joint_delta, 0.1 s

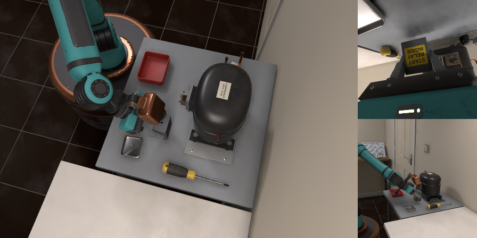R joints 35 -5 119 57 51 -90, 643 -233 69, 70 30 -64, -39 92 1, 55. Camera 876 -419 864, -24 27 -93, 79 61 -3

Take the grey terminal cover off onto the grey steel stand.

R502506500505495491490
